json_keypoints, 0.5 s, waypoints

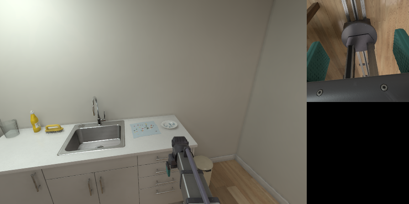R 619 -99 1074, 0 0 -100, 0 -100 0, 94. Base. Head -11 20. Camera 47 152 1709, 92 -19 -35, -20 -98 0
{"arm": {"points": [618.8, -98.8, 1194.4, 618.7, -41.8, 1074.4, 618.7, -155.8, 1074.4]}, "base": [0.0, 0.0, 0.000], "head": [-0.199, 0.357]}

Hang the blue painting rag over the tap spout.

{"arm": {"points": [618.5, -99.0, 1194.5, 618.5, -42.0, 1074.5, 618.5, -156.0, 1074.5]}, "base": [146.7, 0.6, -0.001]}
